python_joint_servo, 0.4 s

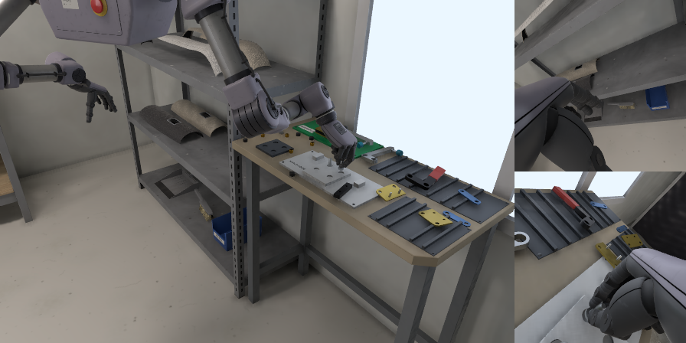R joints -12 29 93 -5 -92 109, 303 -550 45, 1 2 -100, -25 -97 -2, 0, tips 15 39 124, 21 56 125, 5 52 125, -12 43 56, -28 40 51. L joints -59 14 139 -2 -44 16, 180 300 116, 0 0 -100, -100 0 0, 96, tips 15 12 123, 26 -105 124, 5 -106 125, -16 -106 122, -40 -102 103. Torso joints 629. Base. Camera -802 -764 628, 79 36 -49, 41 -91 0
right.servo_j([-0.217, 0.512, 1.632, -0.095, -1.597, 1.896])
right.gripper.move(0.000)
right.move_thumb(0.015, 0.039, 0.124)
right.move_index(0.021, 0.056, 0.125)
right.move_middle(0.005, 0.052, 0.125)
right.move_ring(-0.012, 0.043, 0.056)
right.move_little(-0.028, 0.040, 0.051)
left.servo_j([-1.034, 0.245, 2.434, -0.040, -0.761, 0.273])
left.gripper.move(0.096)
left.move_thumb(0.015, 0.012, 0.123)
left.move_index(0.026, -0.105, 0.124)
left.move_middle(0.005, -0.106, 0.125)
left.move_ring(-0.016, -0.106, 0.122)
left.move_little(-0.040, -0.102, 0.103)
torso.move(0.629)
base.move(0.000, 0.000, 0.000)

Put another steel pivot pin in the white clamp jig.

right.servo_j([-0.226, 0.533, 1.625, -0.030, -1.571, 1.902])
right.move_thumb(0.016, 0.052, 0.119)
right.move_index(0.020, 0.046, 0.122)
right.move_middle(0.005, 0.046, 0.122)
right.move_little(-0.027, 0.039, 0.052)
left.servo_j([-1.034, 0.247, 2.434, -0.041, -0.760, 0.276])
